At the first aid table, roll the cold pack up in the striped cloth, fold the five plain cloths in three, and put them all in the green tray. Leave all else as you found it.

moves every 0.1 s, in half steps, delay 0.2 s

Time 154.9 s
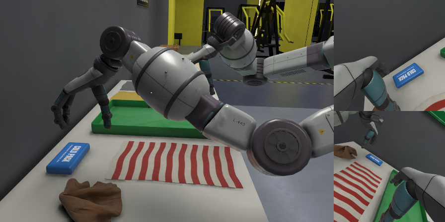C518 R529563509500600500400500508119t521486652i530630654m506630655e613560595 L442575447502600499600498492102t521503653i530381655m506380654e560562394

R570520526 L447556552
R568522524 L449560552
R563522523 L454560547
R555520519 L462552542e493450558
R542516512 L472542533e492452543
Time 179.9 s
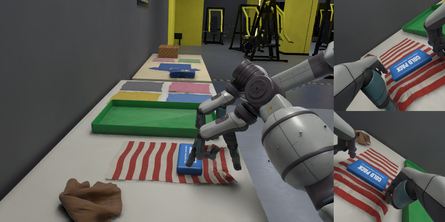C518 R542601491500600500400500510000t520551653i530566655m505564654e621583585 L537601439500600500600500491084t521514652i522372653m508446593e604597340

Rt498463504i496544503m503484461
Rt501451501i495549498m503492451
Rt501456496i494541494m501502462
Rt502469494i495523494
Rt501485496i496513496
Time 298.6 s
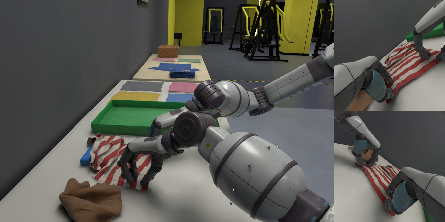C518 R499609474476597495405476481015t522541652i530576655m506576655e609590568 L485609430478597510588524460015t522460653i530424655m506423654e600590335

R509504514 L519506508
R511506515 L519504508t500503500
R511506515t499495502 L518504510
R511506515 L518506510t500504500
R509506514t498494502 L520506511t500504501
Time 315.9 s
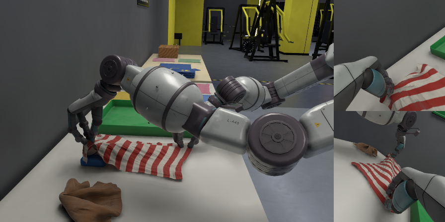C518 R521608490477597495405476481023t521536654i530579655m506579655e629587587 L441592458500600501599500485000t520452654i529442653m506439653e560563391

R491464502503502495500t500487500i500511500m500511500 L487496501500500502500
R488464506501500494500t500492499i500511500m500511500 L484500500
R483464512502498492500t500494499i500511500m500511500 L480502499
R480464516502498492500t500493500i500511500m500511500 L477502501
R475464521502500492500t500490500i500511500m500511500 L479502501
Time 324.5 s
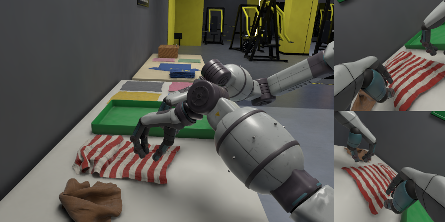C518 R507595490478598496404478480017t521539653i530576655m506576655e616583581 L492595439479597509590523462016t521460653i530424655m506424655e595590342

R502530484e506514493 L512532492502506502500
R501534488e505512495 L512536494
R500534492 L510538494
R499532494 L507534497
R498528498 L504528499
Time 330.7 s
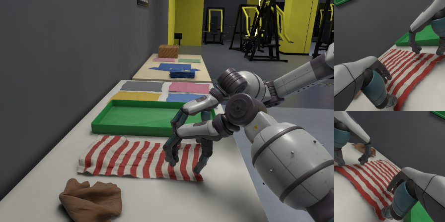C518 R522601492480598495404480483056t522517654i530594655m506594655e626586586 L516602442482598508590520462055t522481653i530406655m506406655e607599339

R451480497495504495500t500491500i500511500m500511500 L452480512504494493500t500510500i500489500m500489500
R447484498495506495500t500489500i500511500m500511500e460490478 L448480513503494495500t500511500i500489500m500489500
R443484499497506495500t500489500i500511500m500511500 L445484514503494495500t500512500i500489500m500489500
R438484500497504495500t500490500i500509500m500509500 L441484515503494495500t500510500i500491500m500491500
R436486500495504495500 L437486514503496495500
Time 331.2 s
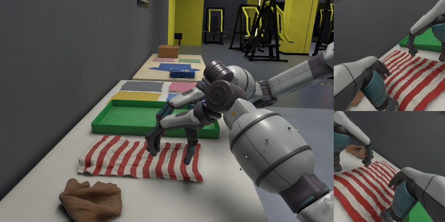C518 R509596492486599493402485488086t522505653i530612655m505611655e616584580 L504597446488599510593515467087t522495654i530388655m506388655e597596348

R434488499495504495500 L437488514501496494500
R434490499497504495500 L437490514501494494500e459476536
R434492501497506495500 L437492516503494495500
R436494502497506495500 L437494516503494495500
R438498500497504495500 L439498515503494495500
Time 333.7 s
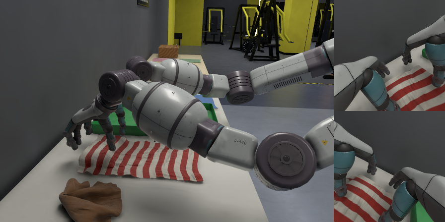C518 R448597492499598481400499500098t522499653i530617655m505617655e579569545 L446598460504598518598499480098t521502654i530383655m506383655e565572388

R504512499t500494500i500507500m500507500 L502514500t500506500i500493500m500493500
R504514501 L503516503i500496500
R504516501498502498500t500498500 L505518503e506508491
R502520498e505504503 L504520501502498502500
R502522498 L502522498
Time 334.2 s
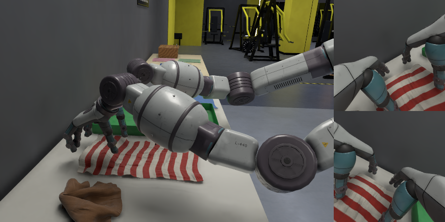C518 R449600492500598481400500501112t521492653i530624655m505624655e579570545 L446601461504598518598500480112t521508653i530376655m506376655e566573388

R500522500 L500522498
R500520500 L500520500
R500516500 L500518500
R500512500 L500514500
R500508500 L500510500
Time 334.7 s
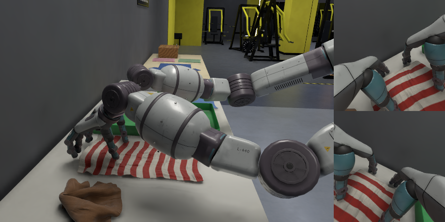C518 R449606492500598480400501501112t521492653i530624655m505624655e580572545 L446607461503598519598501481112t521508653i530376655m506376655e567576387

R500504500
R500502500
hold
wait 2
R500502500 L498504500
R500504500 L498506500
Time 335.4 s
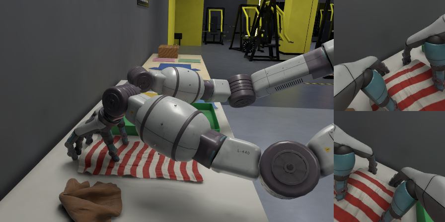C518 R449607492500598480400501501112t521492653i530624655m505624655e581572545 L446608461503598519598501481112t521508653i530376655m506376655e567576387

R498506500 L500506500
R498506500502498502500 L500506500500502498500
R500506500 L498506498
R500506500 L498506500
R500504500
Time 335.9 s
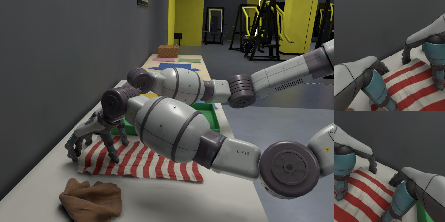C518 R449608491499598481400499500112t521492653i530624655m505624655e581573545 L446609460504598519598500480112t521508653i530376655m506376655e567576388

hold
L500500498498500500500
hold
L500500500m500500499
Rt500501500i500499500m500499500 Li500501500
Rt500504500i500496500m500496500 Lt500496500i500505500m500504500
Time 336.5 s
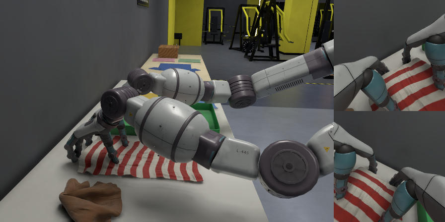C518 R449609491499598481400500500111t521493653i530623655m505623655e581573544 L446610460504598518598499480111t521508654i530377655m506376654e567576388

Rt500508500i500493500m500492500 Lt500493500i500508500m500507500
Rt500510500i500491500m500490500 Lt500490500i500510500m500510501
Rt500510500i500490500m500489500 Lt500490500i500510500m500511500
Rt500510500i500490500m500489500 Lt500490500i500510500m500511500
Rt500510500i500490500m500489500 Lt500491500i500510500m500511500
Rt500510500i500504500m500489500 Lt500491500i500498500m500511500
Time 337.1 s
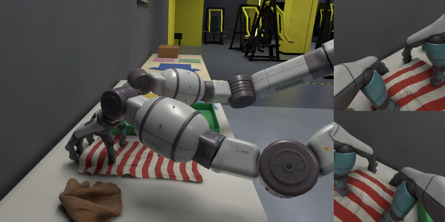C518 R449609491499598481400499500081t522507654i530609655m506608655e581573544 L446610460504598518598499480081t521494654i530392655m506391655e567576388

Rt500504500m500500499 Lt500491500m500511500
Rt500503500i500498500m500499499 Lt500498500i500503500m500501500
Rt500509500i500490500m500496499 Lt500491500i500510500m500503499
Rt501516499i500485499m501492499 Lt500484499i499514499m500505498
Rt501518499i500487499 Lt501481499i499514499m500507499
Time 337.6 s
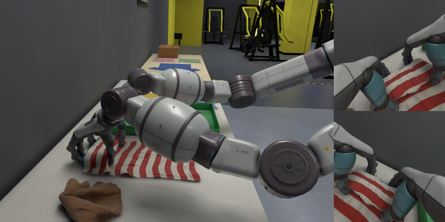C518 R449609491499598481400500500079t522509654i530609655m505607654e581573544 L446610460504598518598500480078t522492654i530393655m506395655e567576388

R500500500t501519499m500492499 Lt501481499
Ri499487500m500491499 Lt501480499i500514499m500507499
hold
Rt501520499
hold
Lm500507499
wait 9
R500490500 L500490500
R500480500 L502480500
R502464500 L502464498
R504452501 L504454499
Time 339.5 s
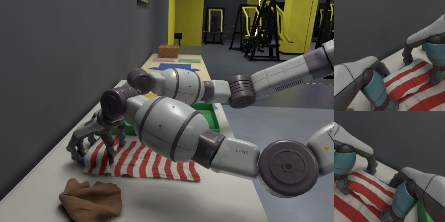C518 R449607491500598481400500500078t522509653i530607655m506605654e581573545 L446608461504598518598499480077t521493653i530394654m505396654e567576388

R504442501 L504442499
R504436499 L506436499
R506434499 L507434497
R508434500t501520499e489472512 L509434498
R508434500e491470512 L511434498
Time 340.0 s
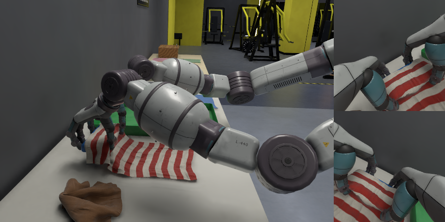C518 R450592491499598481400499500078t522509653i530607655m506605654e579568546 L447593460504598518598500480077t522493653i530394654m505396654e565572387

R511434498 L511434498
R513434499 L513436499
R512434501 L513434499
R512434501 L513434499
R513436499 L513434497e490474491
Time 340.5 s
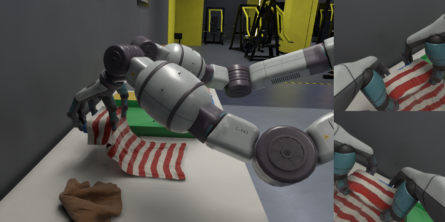C518 R453577491499598481400499500078t522508653i530607655m506605654e577562549 L450578460504598518598500480077t522493653i530394654m505396654e562566386

R513436499 L513436497e488472489
R513436499 L515436497
R515434499 L515436497
R515434499 L517434498
R516436500e492466506 L519436498
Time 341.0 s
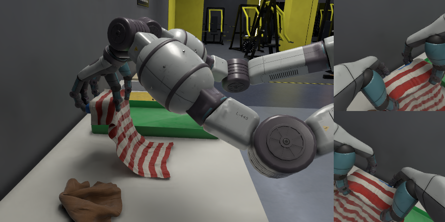C518 R456560491499598481400499500078t522508653i530607655m506605654e575556550 L453561460504598518598500480077t522493653i530394654m505396654e559560384

R516436500 L517436498t500479499
R516434500 L517434498
R516438500 L519438498
R515434499 L515434497
R513436499 L515436497
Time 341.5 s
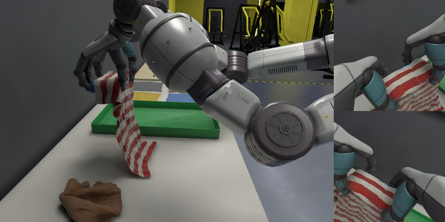C518 R460544490499598481400499500078t521508653i530607655m506605654e573548551 L457545459504598518598500480077t522492653i530394654m505396654e557553384

R511440498 L511442496
R508448500 L509448498
R506460501 L506460499
R502472500 L504472499
R500486500 L502486498
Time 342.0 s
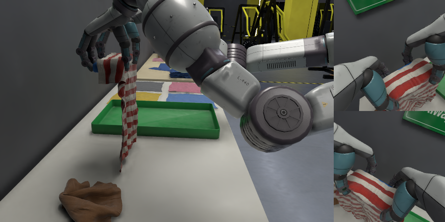C518 R463530490499598481400499500078t522508653i530607655m506605654e571541550 L460531459504598518598500480077t522492653i530394654m505396654e555545385

hold
hold
hold
hold
R508504502 L508506500
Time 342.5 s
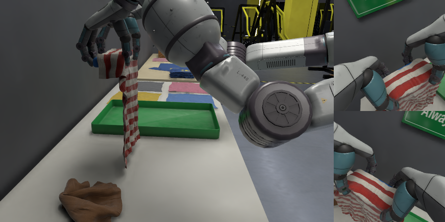C518 R463529490500598481400500500078t522508653i530607655m506605654e570540550 L460530459504598518598499480077t522492653i530394654m505396654e555544385

R514510501 L515512499
R523520499 L525522498
R531526497e515524522 L532526495
R540534497 L540534495
R544536498 L544536496e517542469
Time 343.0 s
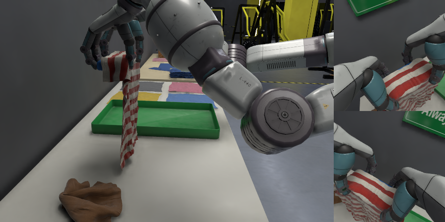C518 R467533489499598481400499500078t521508653i530607655m506605654e573544553 L464534458504598518598500480077t522492653i530394654m505396654e556549383

R546542496 L546540494
R546542496 L546542494
R546542496 L545540494
R546542498 L545540494
R544542498 L545542494
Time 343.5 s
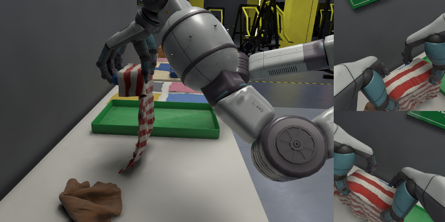C518 R479543488499598481400499500078t522508653i530607655m506605654e579554559 L476544457504598518598500480077t522492653i530394654m505396654e561561376

R544542496 L545542494
R544542496 L545542494
R544542498e530528523 L544542496
R544542498 L544542496
R546542498 L544540496
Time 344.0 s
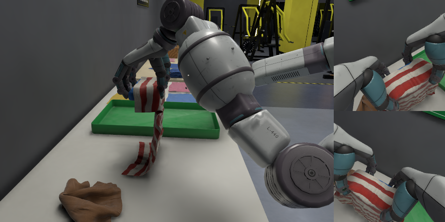C518 R491555487499598481400499500078t522508653i530607655m506605654e586563564 L488556456504598519598500480077t522492653i530394654m505396654e568572370

R546544496 L545542494
R544544496 L543542493
R544544496 L543542493
R544542496 L543542493
R544542496 L545542494
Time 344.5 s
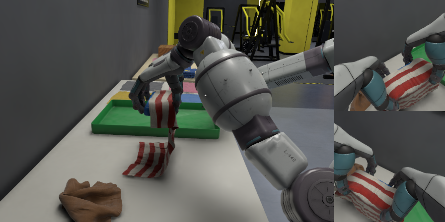C518 R502566485499598481400499500078t522508653i530607655m506605654e594571569 L500567455504598519598500480077t522492653i530394654m505396654e576582365

R544544496 L545542494
R546544498 L544542496
R546542498 L544540496
R544542496e535520518 L542540495
R544544496e535520518 L543542493
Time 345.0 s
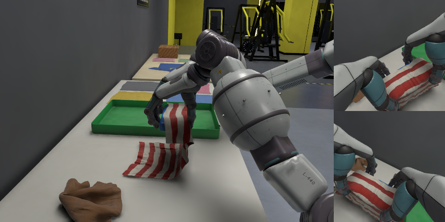C518 R512576484499598481400499500078t522508653i530607655m506605654e603579573 L510577454504598519598500480077t522492653i530394654m505396654e585591360

R544544496e535522516 L543544493
R544544496e536524514 L545544494e537524474
R544542498 L542540495
R544544498 L542542495
R544544498 L542544495
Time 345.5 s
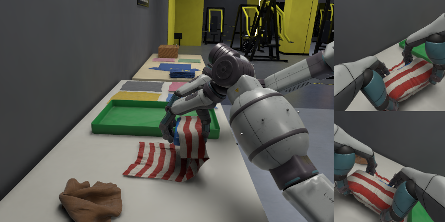C518 R525588483499598481400499500078t522508653i530607655m506605654e612584577 L522589452504598519598500480077t522492653i530394654m505396654e594597353

R542544495 L543544493
R542544495 L541544493
R542544497 L540544495
R537540498 L536540496
R531536497 L530536497
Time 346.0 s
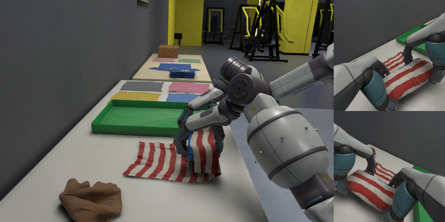C518 R534598482499598482400499500078t522508653i530607655m506605654e622590580 L532599451504598519598500480077t522492653i530394654m505396654e605604348

R525528498 L523528497
R518520500 L517520498
R510510500 L509510498
hold
hold
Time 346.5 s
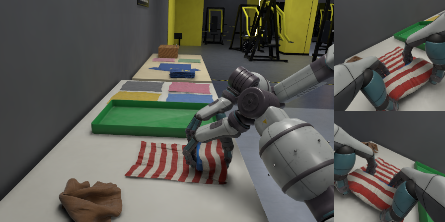C518 R540605481499598482400499500078t522508653i530607655m506605654e628592581 L537606450504598519598499480077t522492653i530394654m505396654e612606346

hold
R500502502 L498500500
R500504502 L500504500
R502508500e503498505 L500508498
R502510500e503498505 L500510498
R502510500 L500510498
R500510500 L500510498i499514500
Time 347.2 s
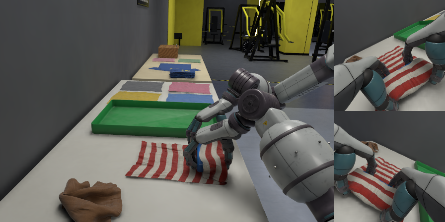C518 R540607481499598482400499500078t522508653i530607655m506605654e628592582 L537608450505598519598499480077t522492653i530394654m505396654e613607346

R500508500 L500508498
R502510502 L500510500
R500498500 L500498500
L498496500
hold
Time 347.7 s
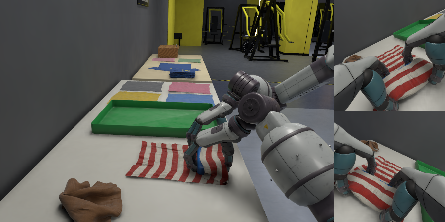C518 R540609481499598482400499500078t523508654i530607655m506605654e629593582 L538609450504598519598499480077t522492653i530394655m505396654e614607345

Lm501508499
hold
hold
hold
R500498502
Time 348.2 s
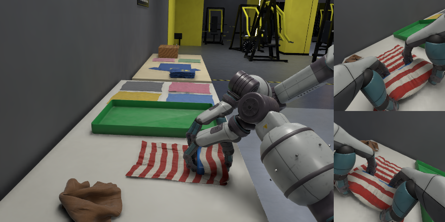C518 R540608481499598482400499500078t522508653i530607655m506605654e629593581 L538609450504598519598499480077t522492653i530394655m506396654e613607345

L500500500i500514499
R500500502t500515500i500491500m500495500 L500502500t500484500i500510500m500504500
R502502502t499504500i500500501m500503500 L500502498t500496500i500500501m500496500
Rt499494500i500508500m500510500 L500502498t500506500i500491500m500489500
R500500500t499491500i500508500m500511500 Lt499508500i500490500m500489500
Rt499490499i500507499 Lt499509500i500491499m500492500
Rt500495500 Lt500504500i500497500
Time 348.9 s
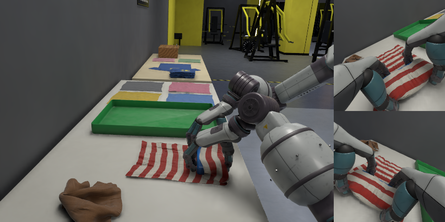C518 R540608481499598482400499500090t522504654i530614655m506613655e629593582 L538609450504598519598499480090t522497654i530387655m506387655e614608345

Rt500499500i500501500
Lt500501500
Lt500497500i500503500m500502500
Lt500492501i500506500m500504500
Lt500487501i499508501m500505500
R500488500 L500490500m500505500
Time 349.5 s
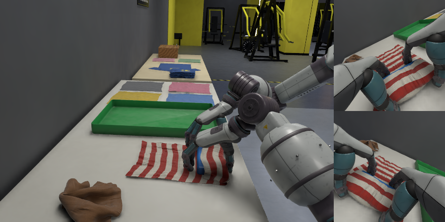C518 R540608481499598481400499500097t521499653i530617655m506617655e629593582 L537609450504598519598499480089t521496654i530388655m506386654e614607345

R500476500 L500476500t500497500i500502500
R500466500 L500466500t500508499i500495499m500497500
R500466500 L500464500t500511499i501492499m500494500
R500468500 L500470500t500510498i500493499
L500482502t500504499i500497500
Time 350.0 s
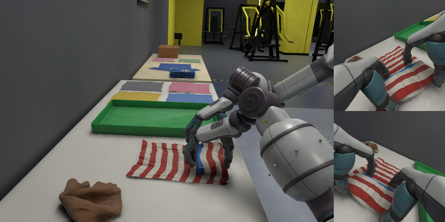C518 R540602481499598481400499500097t521499653i530617655m506617655e627592581 L537603450504598519598499480094t521499654i530384655m506385655e611606346

Lt501500500
Lt500499500i500501500
hold
R494496501t500503500i500498500m500497500 L494496499t500495500i500502500m500504500
R483492504504500501500t500506500i500494500m500493500 L482492498498500502500t500492500i500505500m500507500
R467488509506500499500t500509500i500491500m500490500 L464486496494498501500t500490500i500508500m500510500
